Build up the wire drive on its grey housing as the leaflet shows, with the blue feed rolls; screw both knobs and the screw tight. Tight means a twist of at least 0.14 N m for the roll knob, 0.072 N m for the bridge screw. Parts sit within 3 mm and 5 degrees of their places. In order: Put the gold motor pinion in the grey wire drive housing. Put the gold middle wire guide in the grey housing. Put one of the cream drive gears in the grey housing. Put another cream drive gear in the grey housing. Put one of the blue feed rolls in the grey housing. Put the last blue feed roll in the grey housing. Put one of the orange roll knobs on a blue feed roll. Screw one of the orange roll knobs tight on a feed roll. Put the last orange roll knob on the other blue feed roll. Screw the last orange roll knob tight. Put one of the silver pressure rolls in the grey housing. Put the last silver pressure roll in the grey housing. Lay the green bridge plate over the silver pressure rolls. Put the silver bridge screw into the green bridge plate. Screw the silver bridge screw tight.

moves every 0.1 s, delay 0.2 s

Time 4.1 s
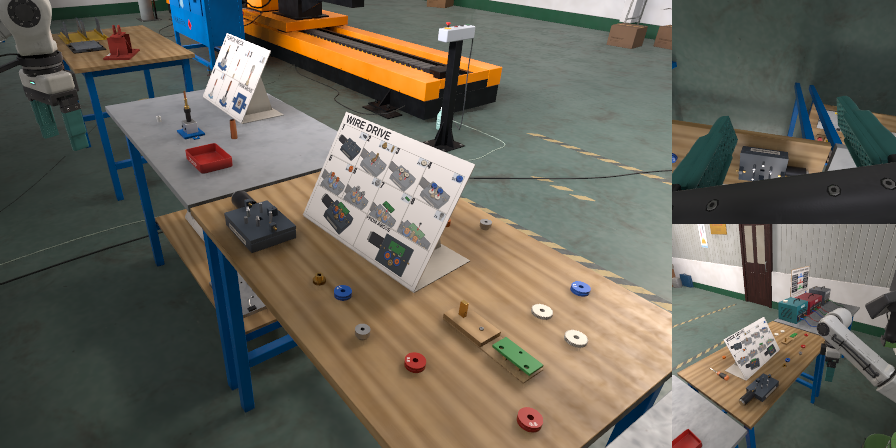C531 R373589476500600500419500559094e303566451

hold
R503501499
R508503497e502495503
R515505495e508498508
R521507492e516506514
R526510491e518508516
R527511490
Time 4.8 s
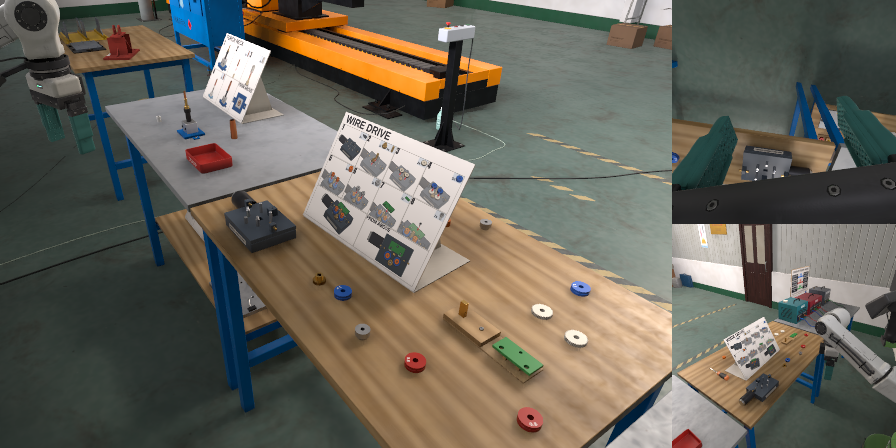C531 R379591474500600500419500559094e306566454

R523508492
R517506494
R509503496
hold
hold
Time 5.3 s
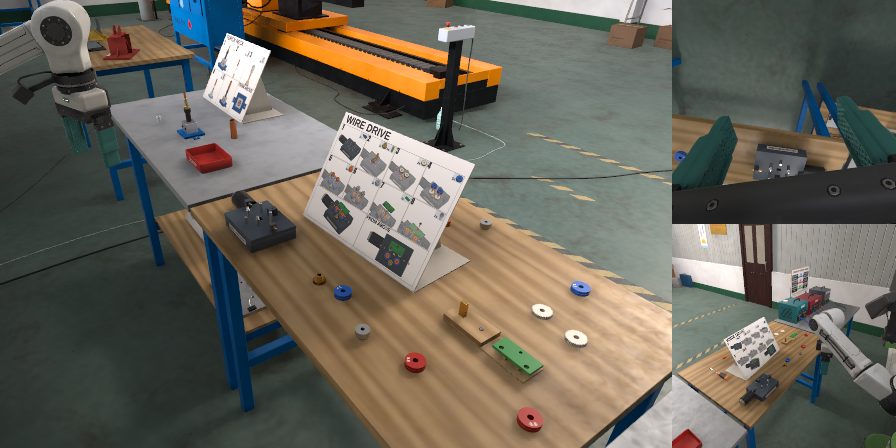C531 R389596470500600500419500559094e314568461

hold
R500497500e500496500
R500491500e501489500
R500483500e501482500
R500476500e502478501
R500473500e502476502
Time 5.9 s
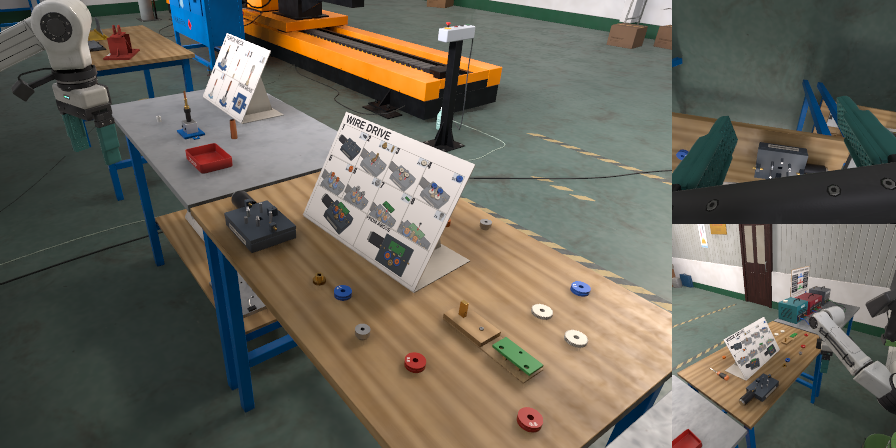C531 R390592470500600500419500559094e314564461

R500479500e501480501
R500484499e501484500
R500483499e501483500
R500482500e501482500
R500485500e500483499
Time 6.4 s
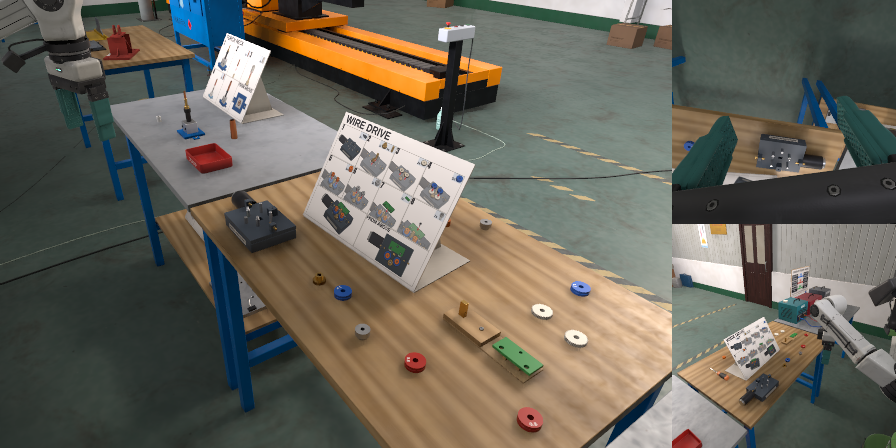C531 R390580470500600500419500559094e314554461

R500491500e500488499
hold
hold
hold
hold
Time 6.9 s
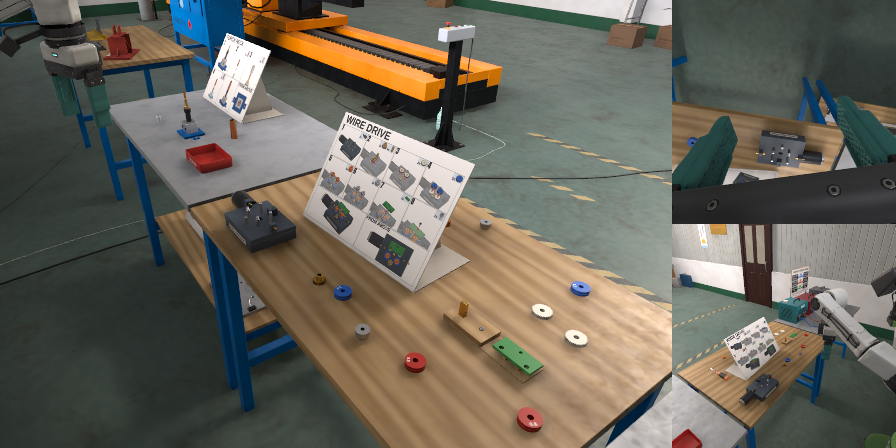C531 R390576470500600500419500559094e314549461

hold
Re502504500
Re505511501
hold
hold
hold
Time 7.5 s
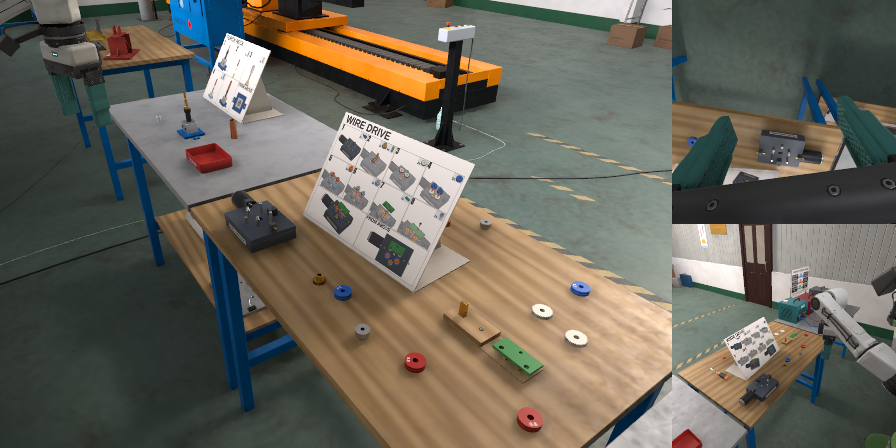C531 R390576470501600500419501559094e315552461

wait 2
B502500499
B505500497
B509499495
B513499493
B516499490
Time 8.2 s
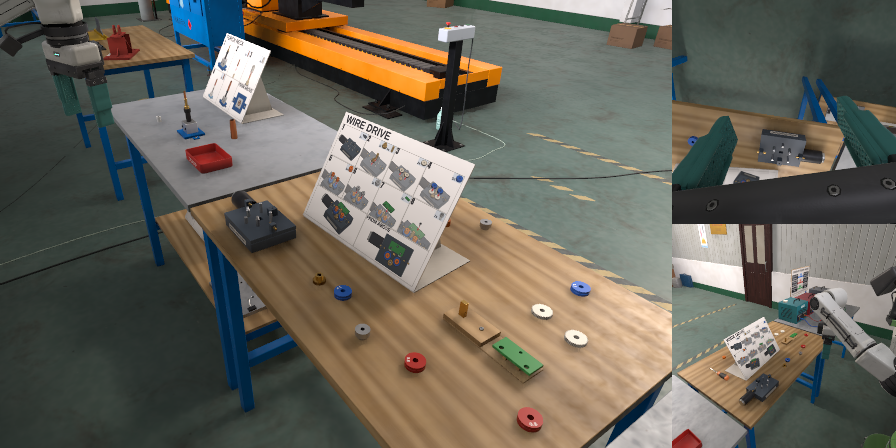C531 R392576471500600500420501560094e318552463

B520499488
B523499487
B526498485
B530498483
B532498481
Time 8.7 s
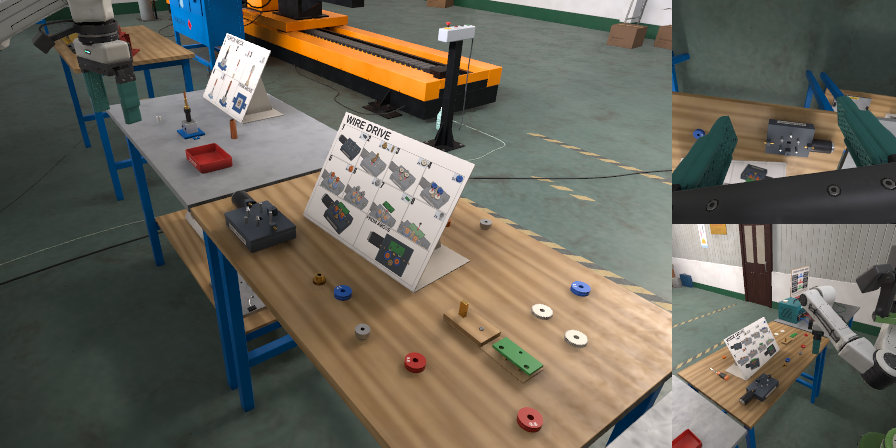C531 R405576476500600500422501563094e332552472

R500500500 B534498480
B537497479
B538497477
B539498477
B540497477
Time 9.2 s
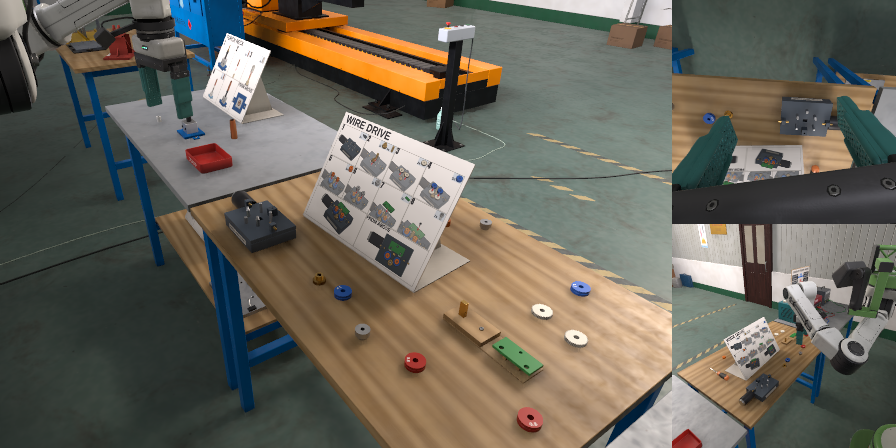C531 R426576483500600500427501568094e351552482

B541497476
B541497476
B540497477
B540497477
B539497477
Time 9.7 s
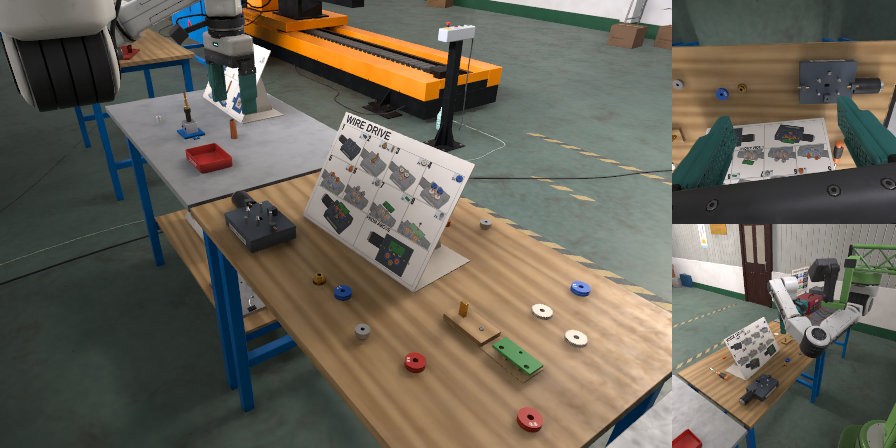C531 R459576490500600500434501575094e387552498

B537498478
B535498480
B533498481
B531498482
B528498483
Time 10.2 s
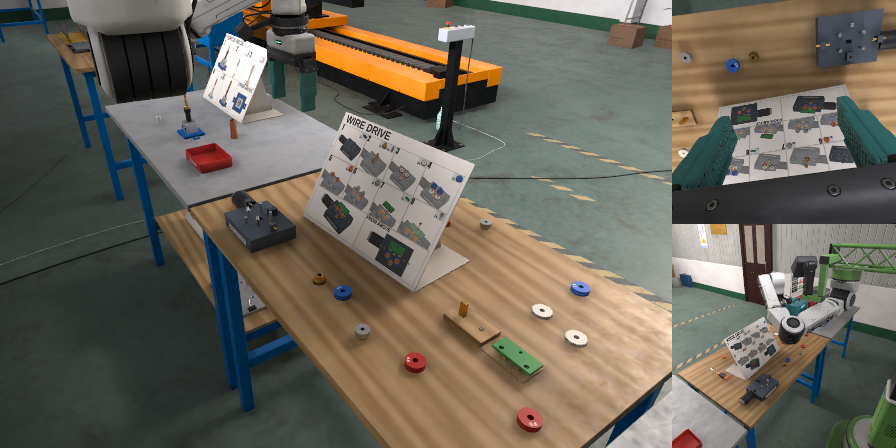C531 R486576494500600500441501580094e415552508

B525498485
B522499488
B519499489
B515499491
B511499494
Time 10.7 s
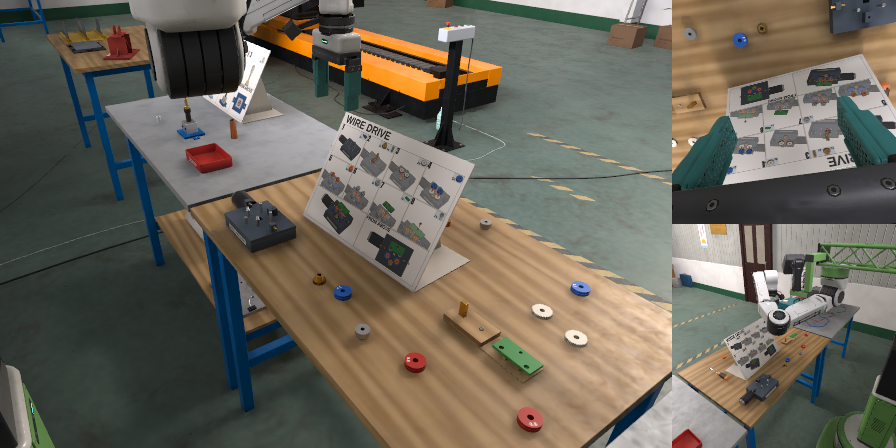C531 R505576495500600500445500584094e433552513

B507499496
hold
hold
hold
hold
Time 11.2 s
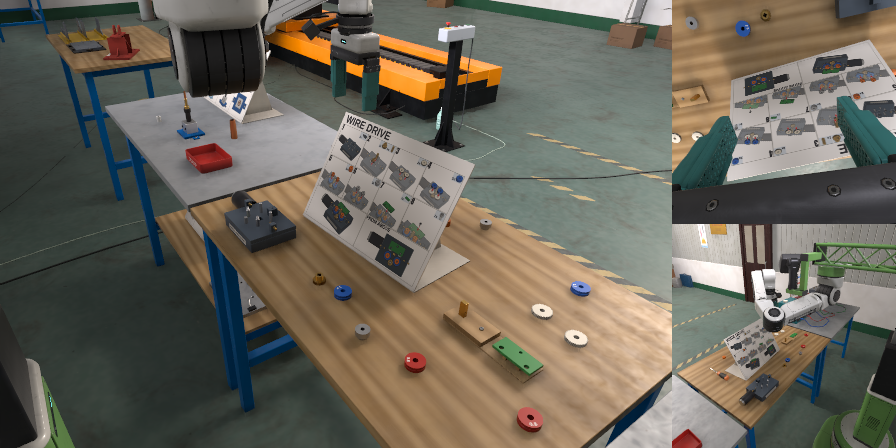C531 R511576495500600500447500585094e438552514

hold
R498506498500502500460e494495499
R497514496500505500460e487491498
R494523493501507500460e483490496
R492531490500509500500e481493494
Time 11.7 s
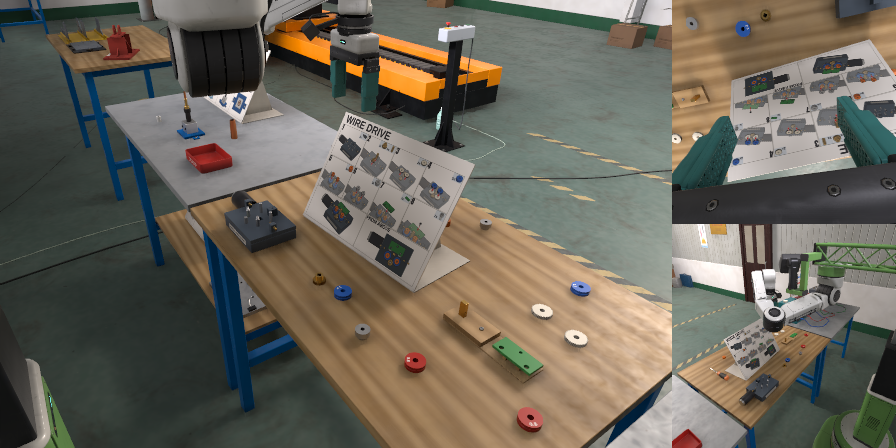C531 R511577494500600500448500585094e437551513

R490539487500510500460e480496493
R489545486500510500460e481500493
R488548485500509500464e484508492
R488549485500509500500e486518491
R488549485500510500500e486523490
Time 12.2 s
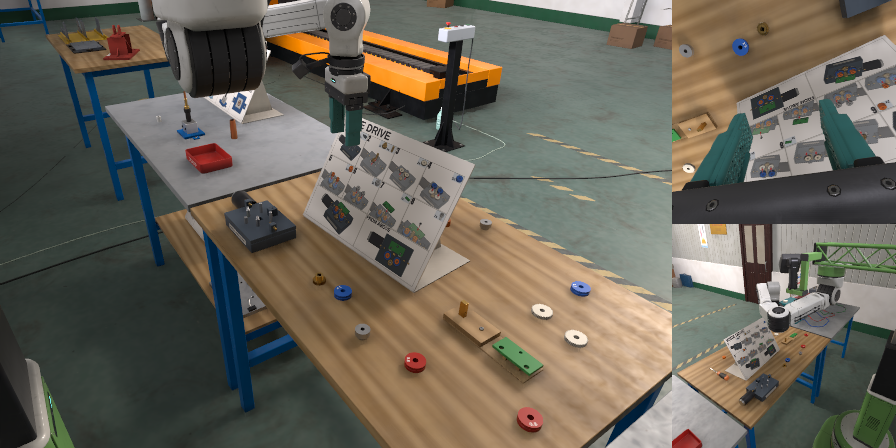C531 R505598488500600500464499593054e426549510

R488549485499510500500
R488549486500509500500
R489549486500509500500
R490549486500510500500e489529484
R490549487500510500500
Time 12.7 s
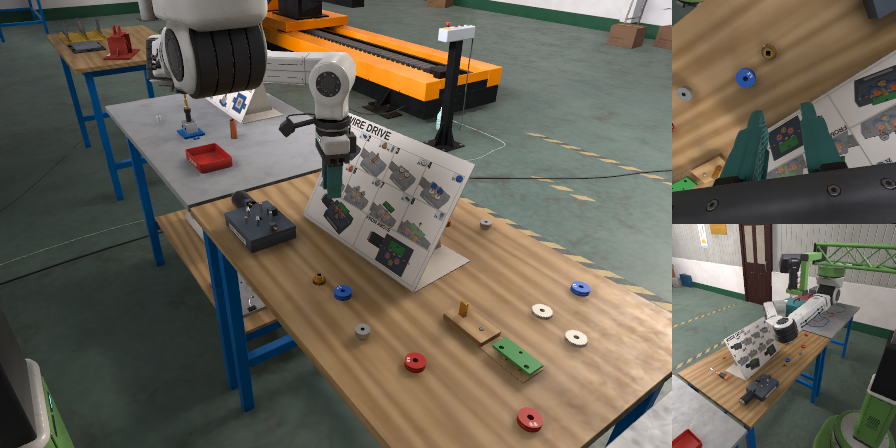C531 R499625481500600500481500598032e420563504

R490548488500509500500
R491546490500509500500
R493540492500510500500
R496532494500509500500
R498523497500507500500
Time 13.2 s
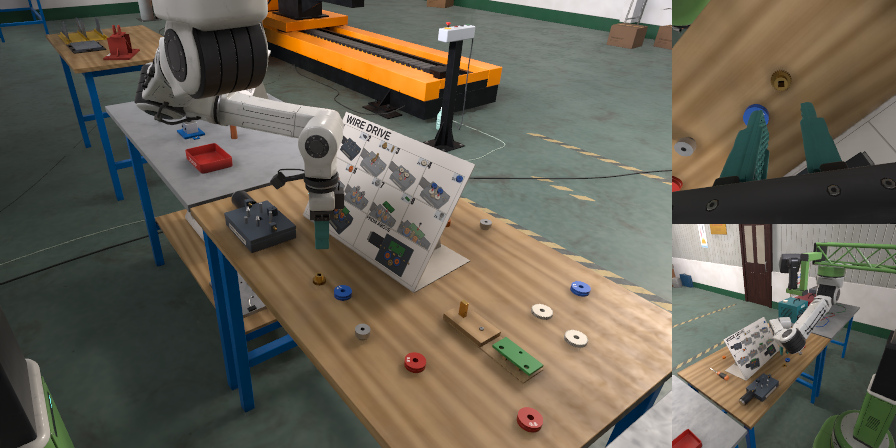C531 R494651474500600500499500600032e417574497

R499515499500505500500
R499507500500503500500
hold
hold
hold
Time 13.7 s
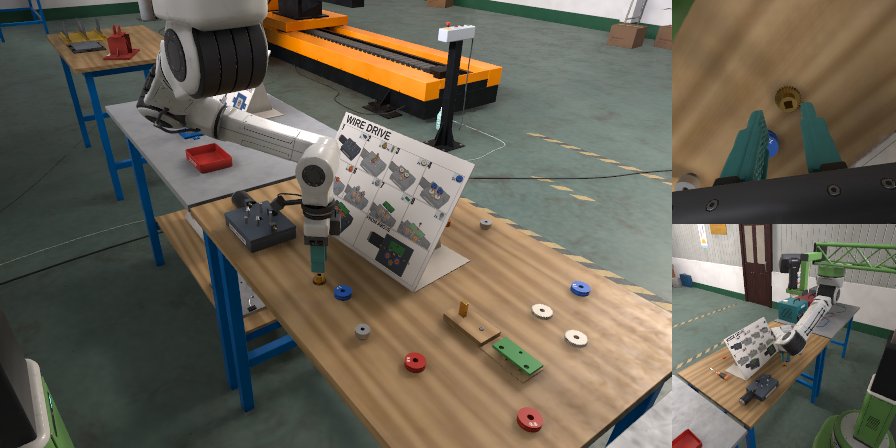C531 R493660473500600500509500600032e418575497

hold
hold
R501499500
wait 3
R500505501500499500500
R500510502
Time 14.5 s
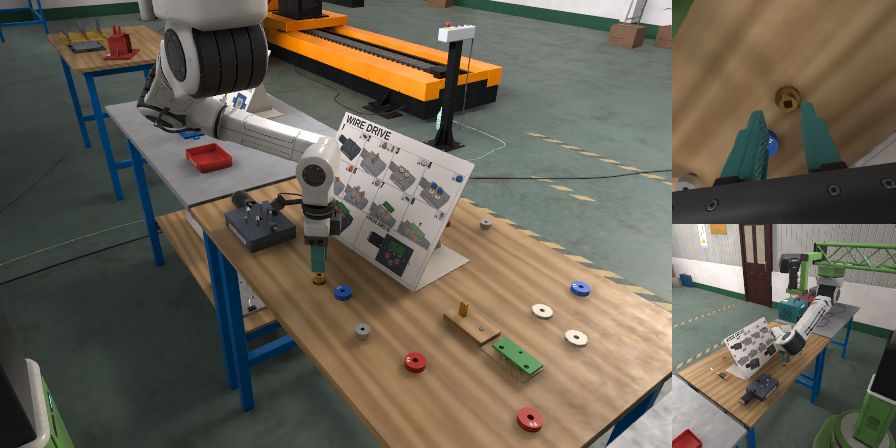C531 R493660473500600500509500600032e418575497

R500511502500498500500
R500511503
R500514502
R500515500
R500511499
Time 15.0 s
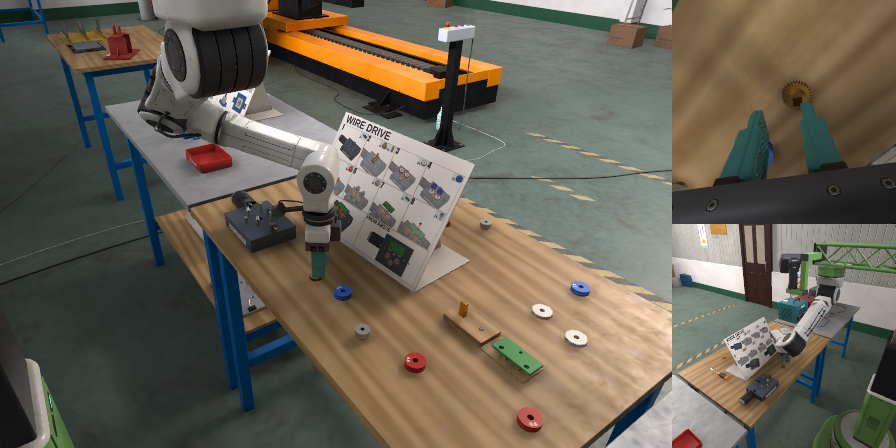C531 R493666475500600500506500600032e419578496

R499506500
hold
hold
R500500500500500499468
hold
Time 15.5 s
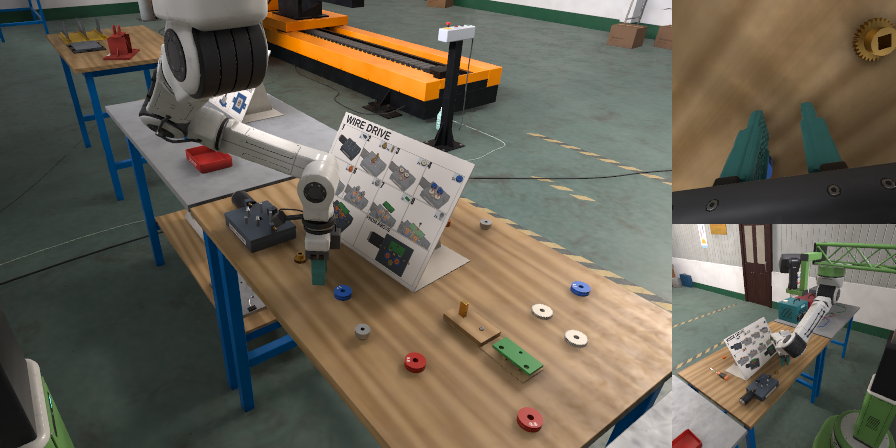C531 R493670474500600500506500600032e419580495

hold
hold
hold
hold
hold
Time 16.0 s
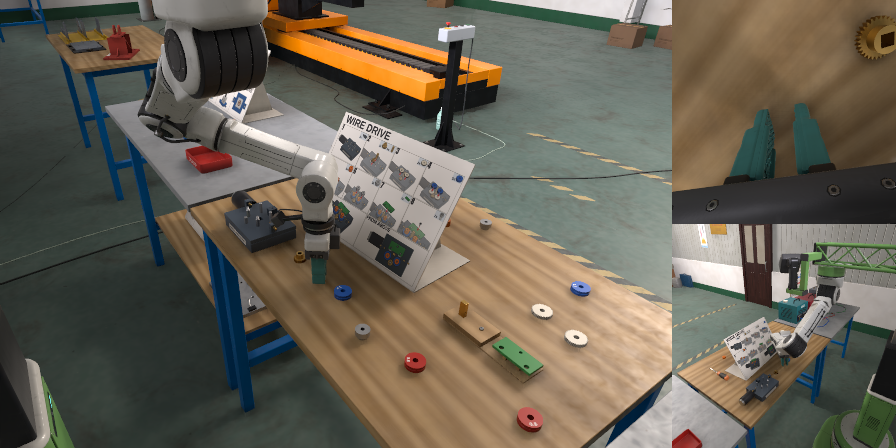C531 R493670474501600500506500600012e419580495

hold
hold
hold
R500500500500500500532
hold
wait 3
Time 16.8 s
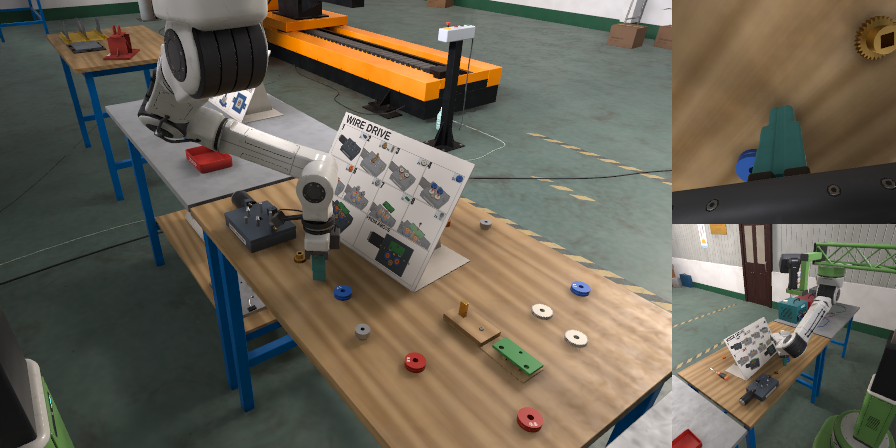C531 R493670475501600500506500600001e419580495

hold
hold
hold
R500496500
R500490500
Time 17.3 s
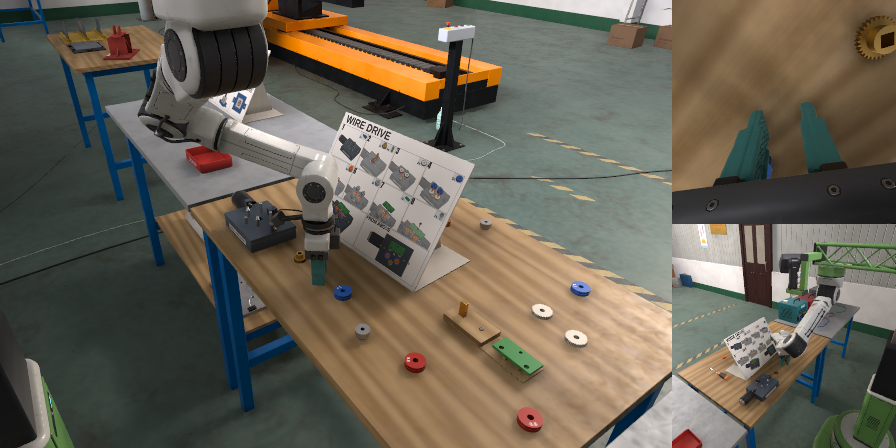C531 R493670475501600500506500600032e419580495

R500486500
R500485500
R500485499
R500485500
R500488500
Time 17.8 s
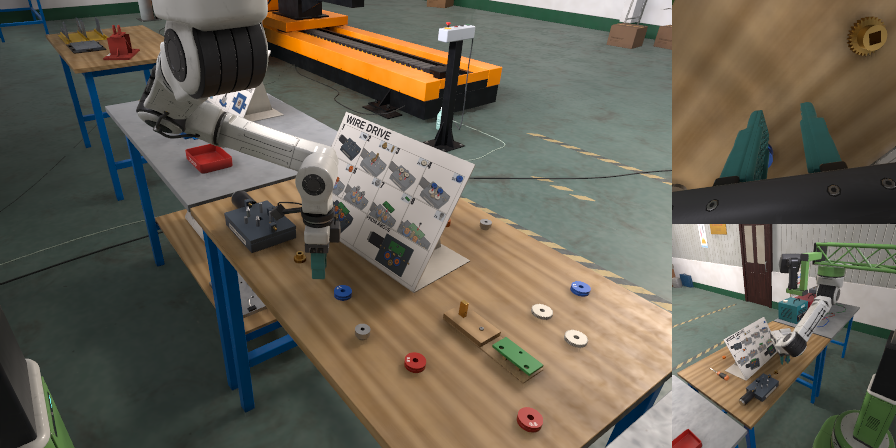C531 R493665475501600500506500600032e418577496

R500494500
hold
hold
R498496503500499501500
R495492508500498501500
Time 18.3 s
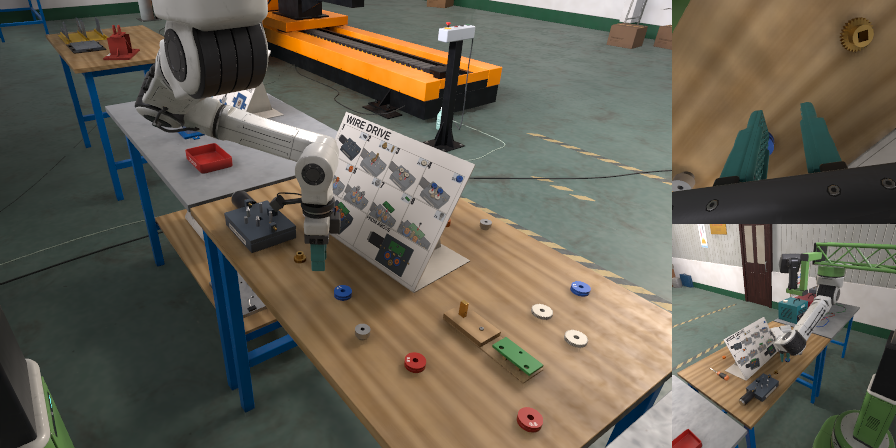C531 R493660475501600500506500600032e417575497

R490492517500497500500
R485494525500497500500
R481497531500497500500
R480500533500497500500
R482502530500496500500
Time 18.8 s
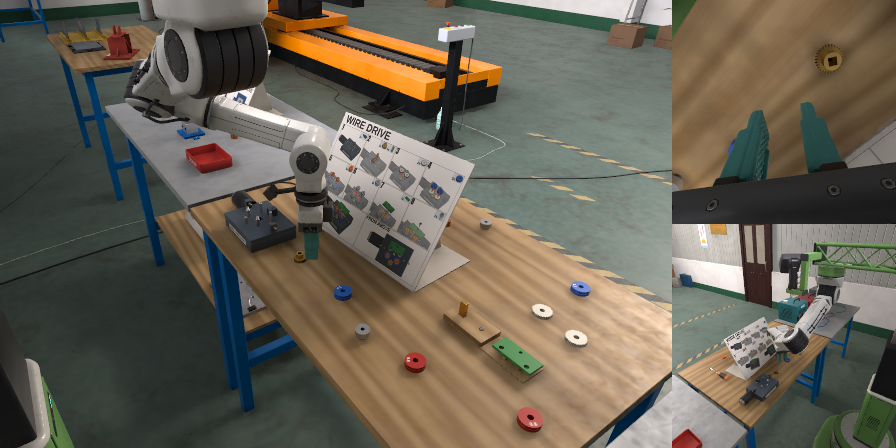C531 R487657485500600500501500600032e411568496

R486504524500496500500
R491507514
R496509506500499500500
R499506502500499500500
R500502500
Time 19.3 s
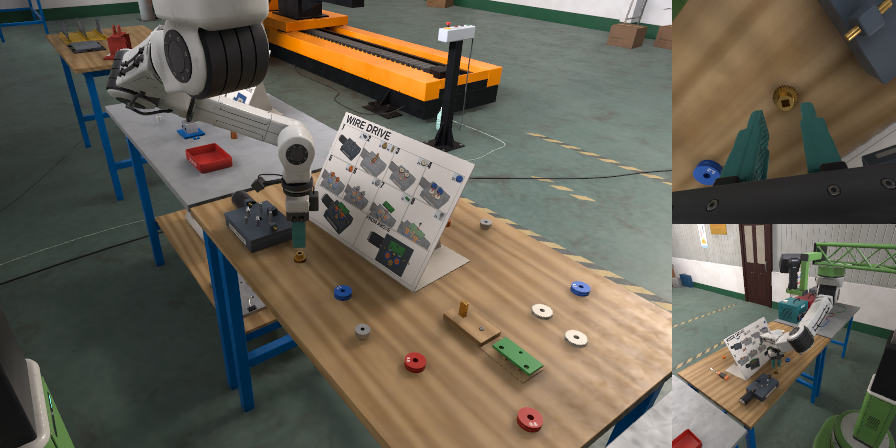C531 R481660495500600500497500600032e407565494

hold
hold
R500508500
R501516500
R501519499500501500500
R501517499
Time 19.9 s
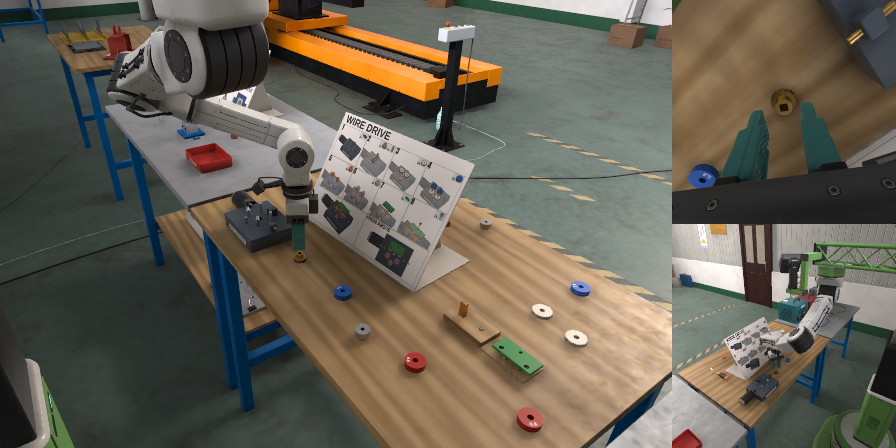C531 R481662496500600500496500600032e407566494

R500513500
R500507500
hold
hold
R500500500500500500468
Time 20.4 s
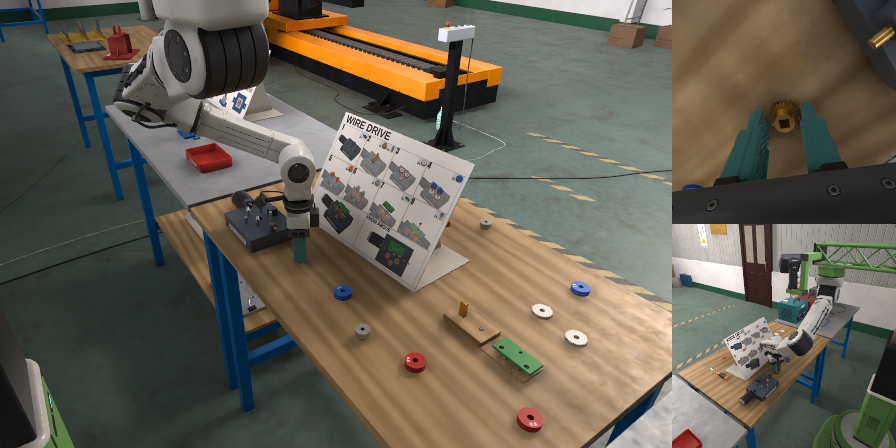C531 R481670495500600500497500600032e409571493

hold
hold
hold
hold
hold
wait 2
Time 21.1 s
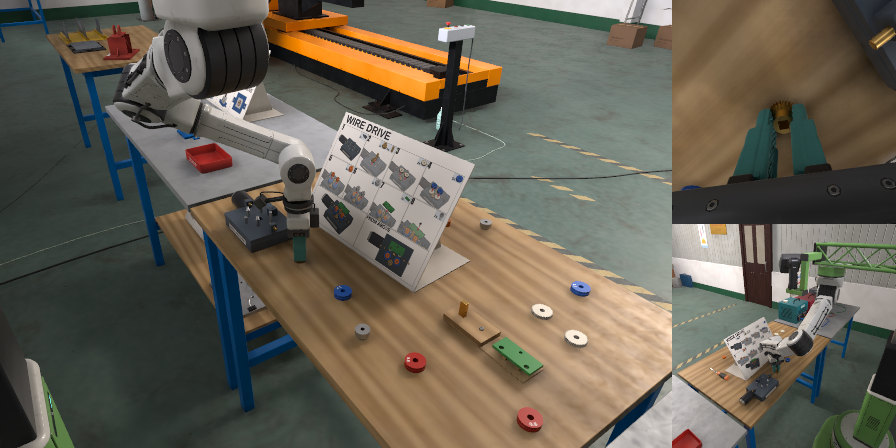C531 R481670495500600500497500600017e409571493

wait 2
R499494500500503500500
R498488500500506500500
R495481499500511500500
R490477497500515500500
R480474496500517500500
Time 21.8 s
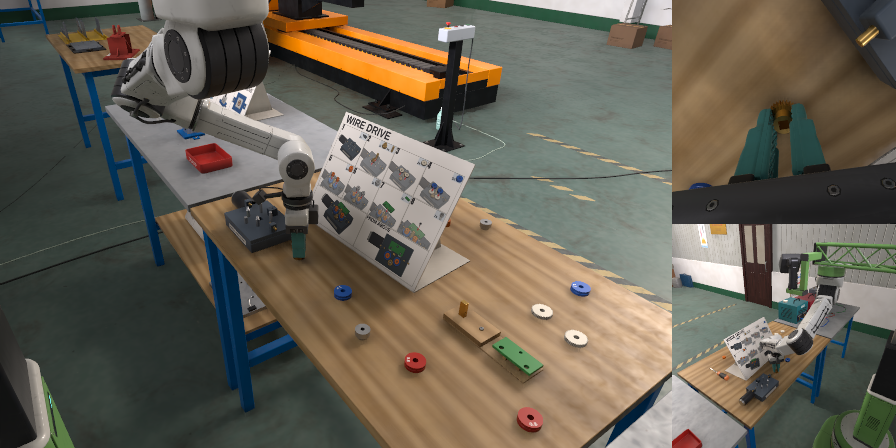C531 R480665495500600500506500600016e408567494

R471474496500517500500
R464477499499517500500
R460482503499517500500
R460486510500518500500
R462489517500517500500e482470484
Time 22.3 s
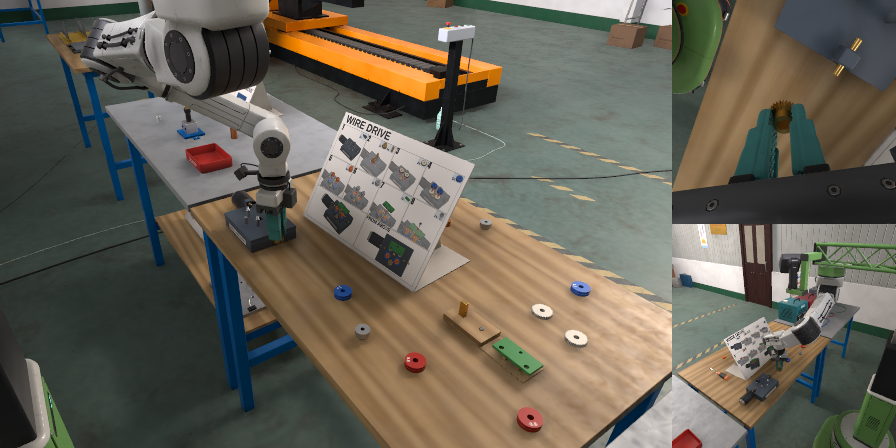C531 R465653495500600500537500593016e397547491

R467492527500517500500e482485481
R472495533500517500500e489492487
R479497535500518500500e496498494
R486499535500518500500e499508497
R491501530500517500500e501510500
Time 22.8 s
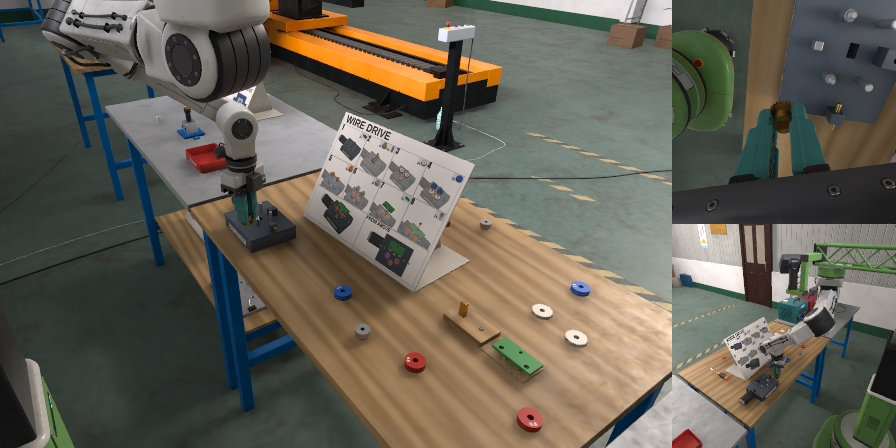C531 R449649510500600500564500576016e390538484

R495503524500517500500
R498504516501514500500
R499506508501509500500
R500504503500505500500
hold
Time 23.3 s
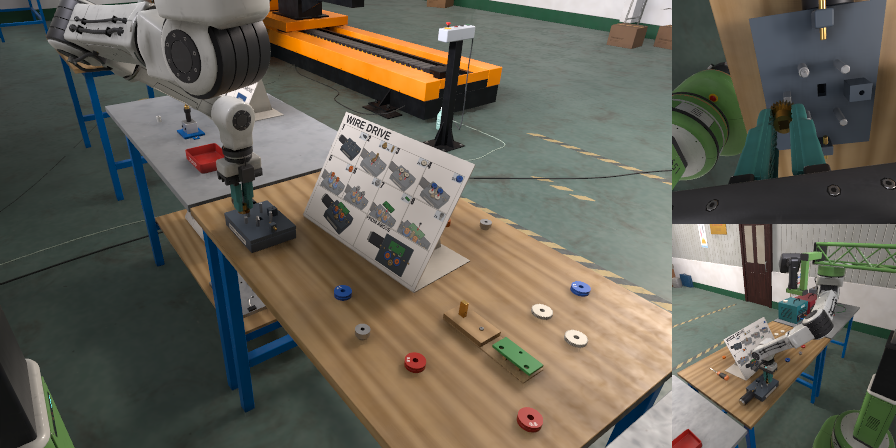C531 R446651520500600500581500558016e391541485

hold
hold
R500506501
R501511502
R501510501
R500506501
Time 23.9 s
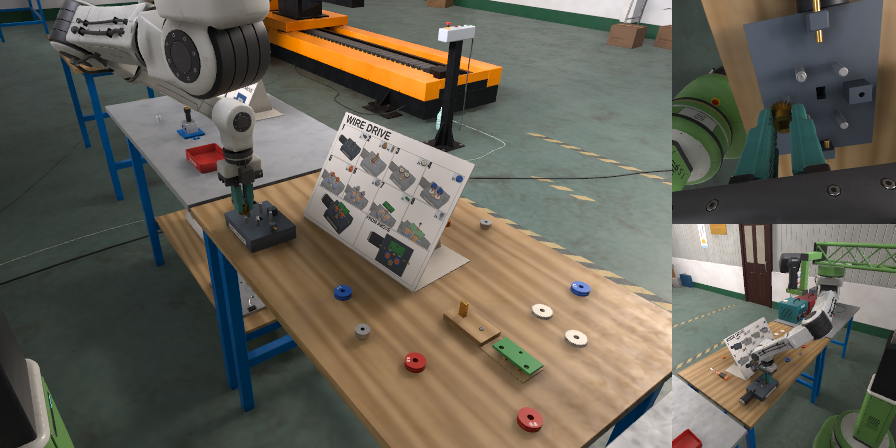C531 R446653521500600500583500556016e392544486

R500504500
R500503500
hold
R500500500
hold
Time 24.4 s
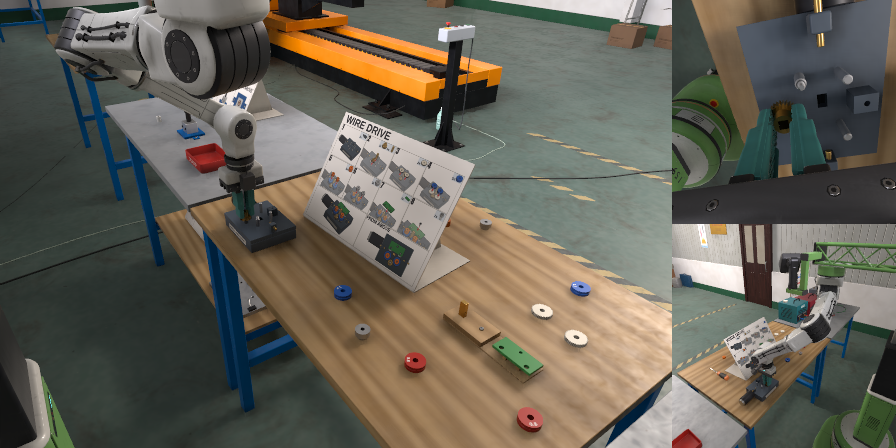C531 R446657522500600500583500556016e392546486

hold
R500503500
R500506500
R500507500
R500506500e499510497
R501504499e497512494
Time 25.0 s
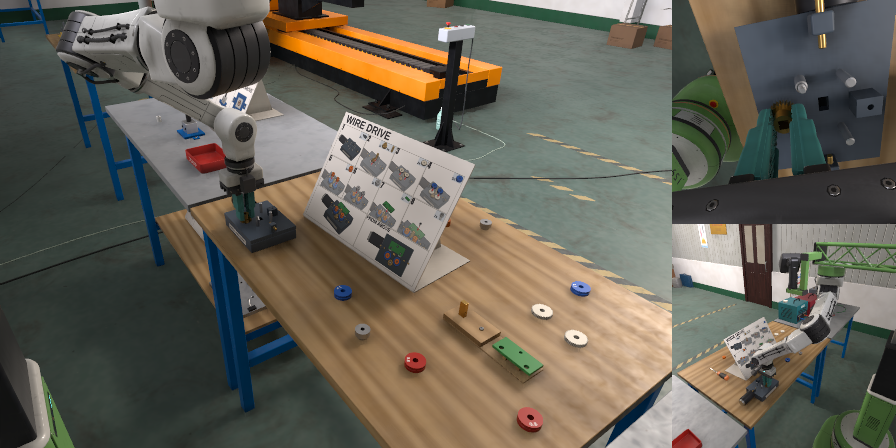C531 R446659522500600500583500556016e393548486

R500502500500500500515e497510494
R500501500500500500508e499504498
Re500501500
hold
hold
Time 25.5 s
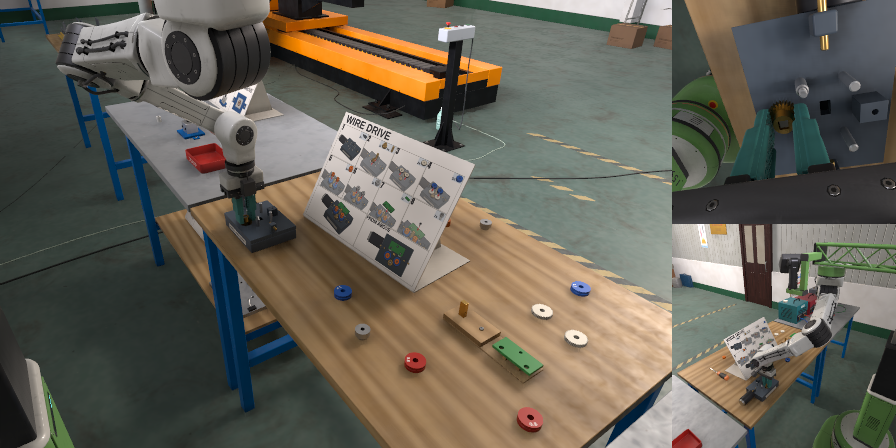C531 R446660522500600500583500556025e392551484

hold
hold
hold
R500493499
R500486499
R502483495
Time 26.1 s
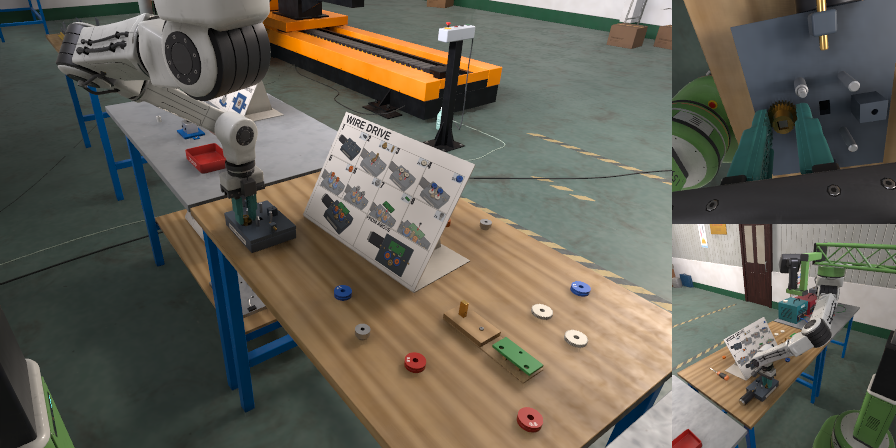C531 R446660522500600500583500556024e392551484

R506484489
R513487479
R520491470
R527494464
R531495460
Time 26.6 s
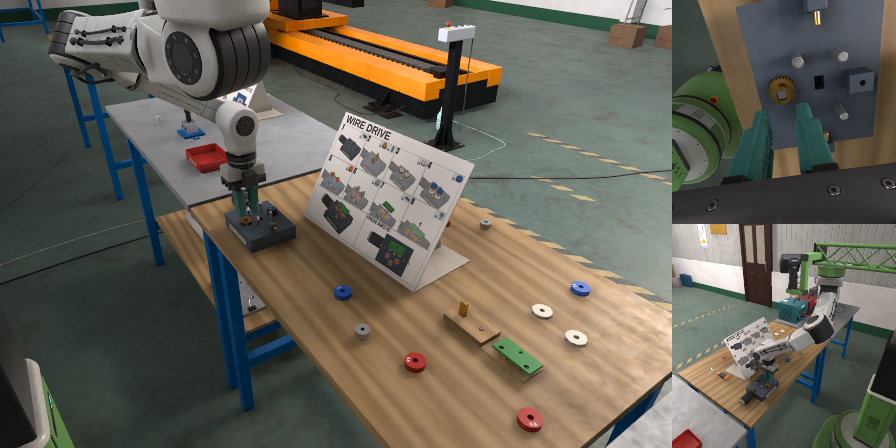C531 R450652515500600500583500556024e390546483

R535496460
R538497461
R541498463
R542498466
R543499468
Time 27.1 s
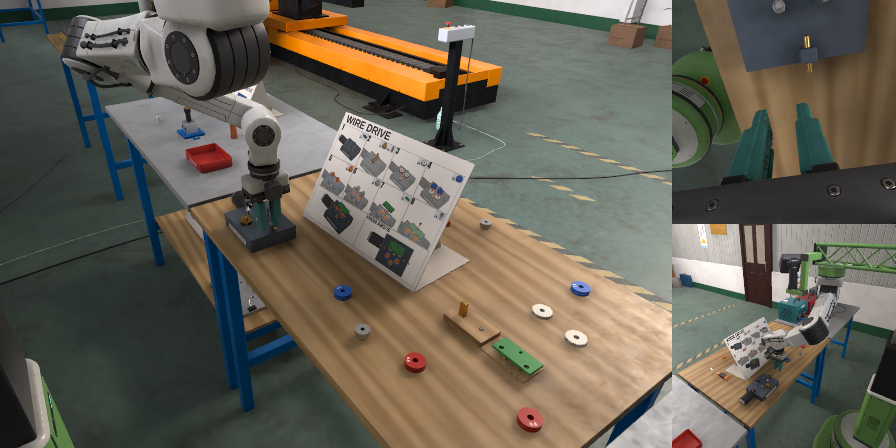C531 R468650494500600500583500556024e397552490

R545499470
R546499471
R547499473
R548500475
R549500476
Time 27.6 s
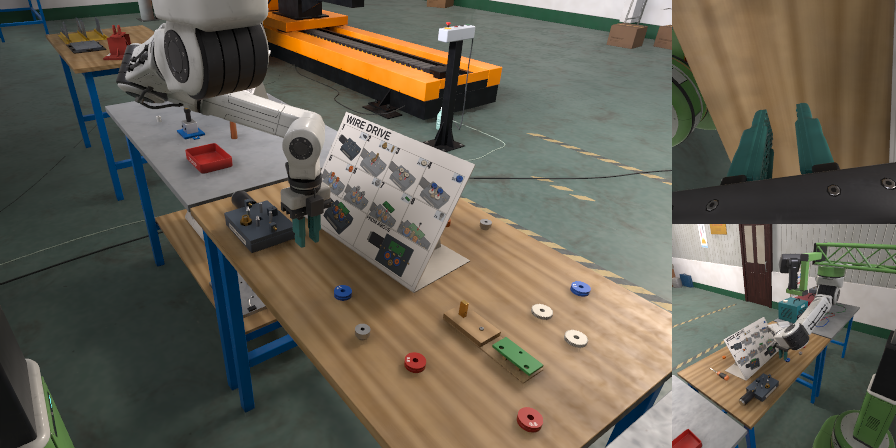C531 R489650479500600500583500556024e413565499

R549500477e556531507
R550500478501500500500
R550500479
R550500479
R550500480
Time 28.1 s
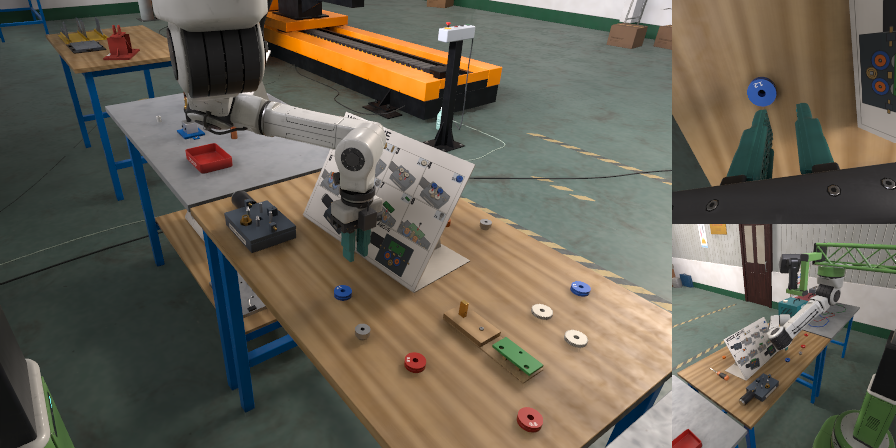C531 R518650465499600500583500556024e449583505

R550501480
R550501480
R550501479500500499500
R548501479
R545501480
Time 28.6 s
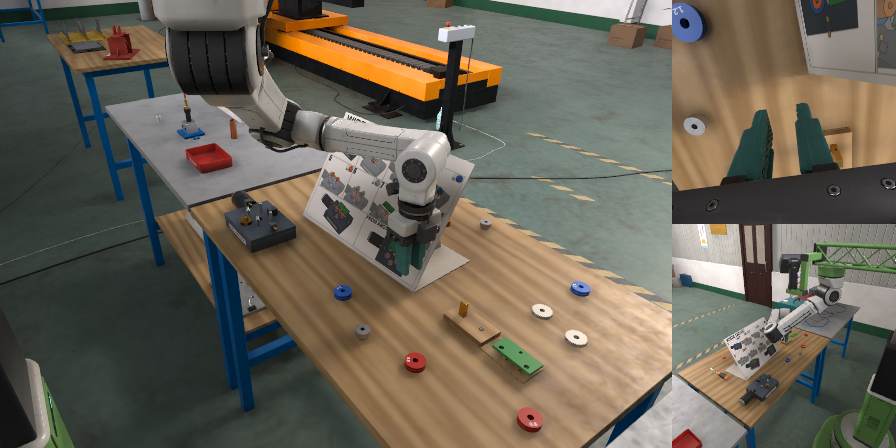C531 R545650454499600500583501556024e480590499

R538502482
R531503485
R520505491
R510507496
R503505499
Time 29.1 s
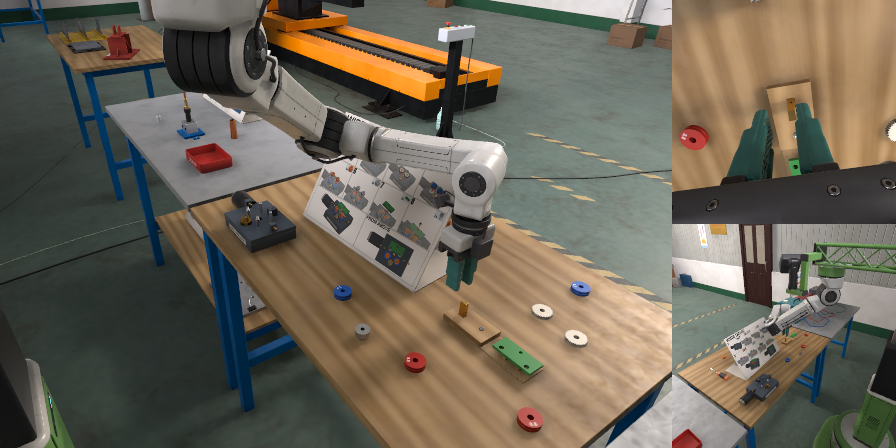C531 R565651444499600500583501556024e498591491

hold
hold
hold
R499508498
R498517497500501500500
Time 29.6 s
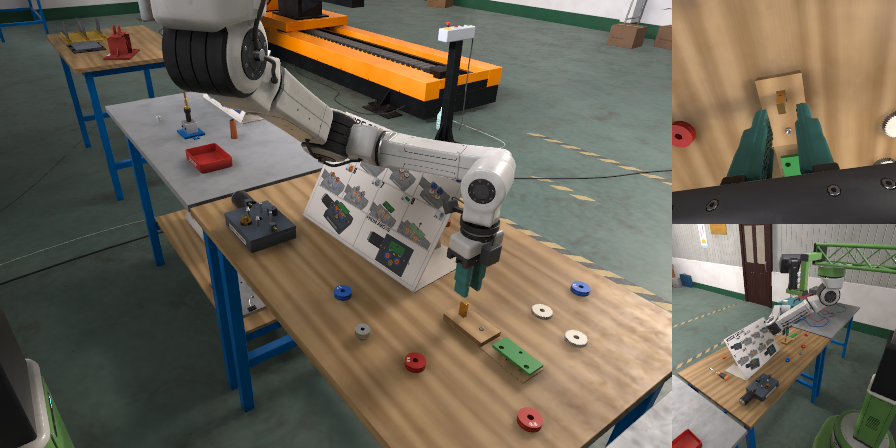C531 R566653443500600500583500556024e499591491

R499520498
R500519500
R499514499
R499507500
R500502501
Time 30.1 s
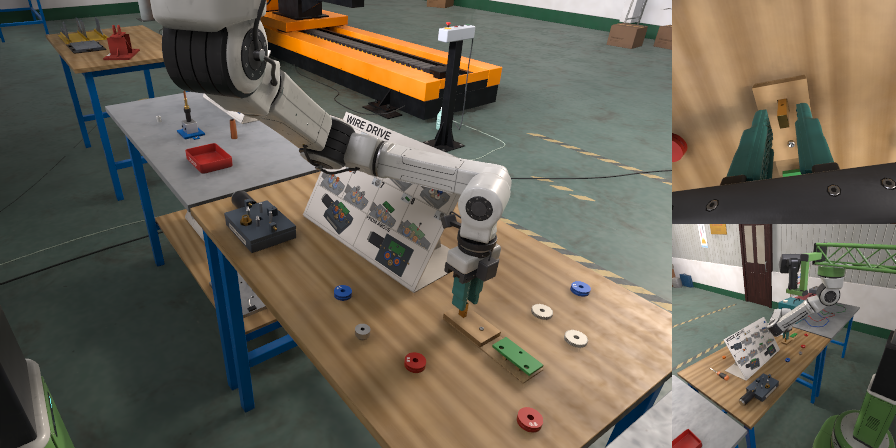C531 R566662442500600500584500555024e497595488

hold
hold
R500500500500500500475
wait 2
R500499499
Re501497502
hold
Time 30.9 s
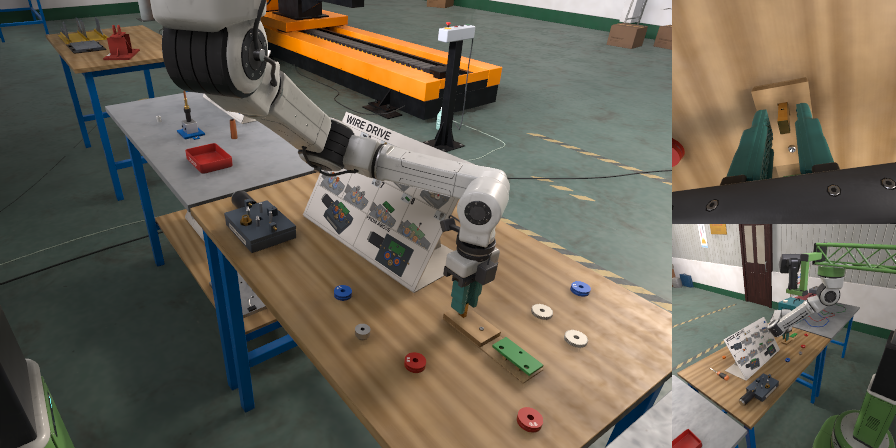C531 R566663442500600500584500555024e497595488

hold
hold
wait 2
R500493500
R499484501
R495475504
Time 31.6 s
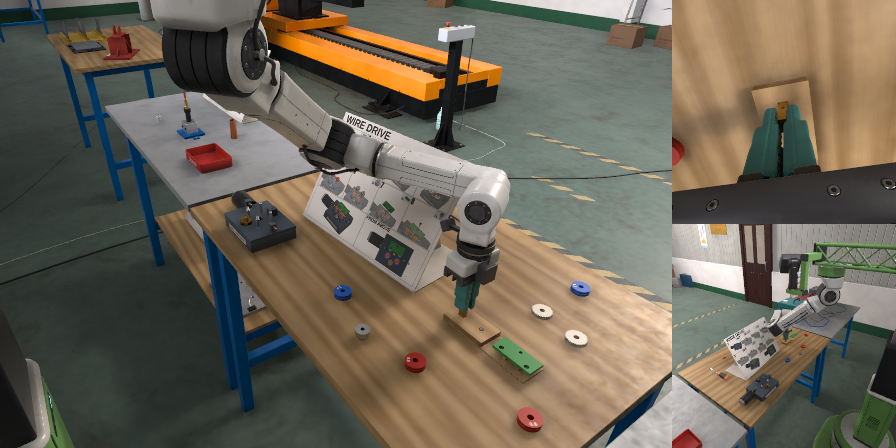C531 R566663442500600500584500555008e498594488

R489469508
R479469515
R469474523
R461481529
R458487531e452488521
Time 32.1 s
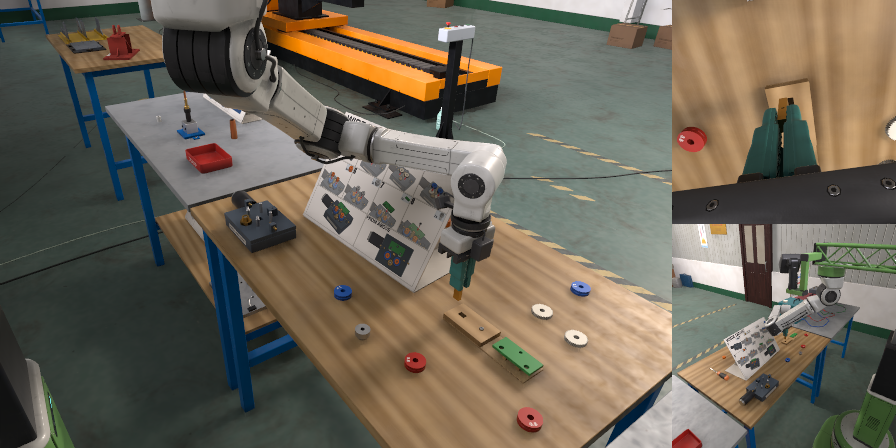C531 R559649447500600500584500555008e489589496

R456492532
R455495533
R455498533
R455499533
R455500533
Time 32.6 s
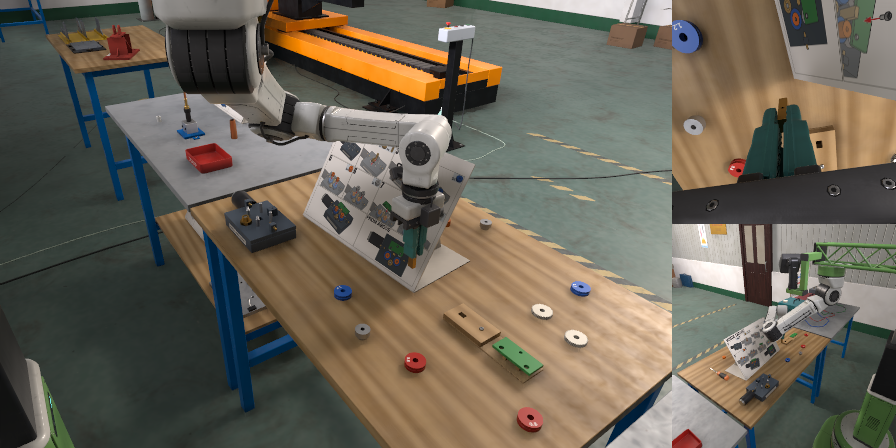C531 R537643464500600500584500555008e461583505

R455500533
R456499533
R456499533
R455500533
R455500533
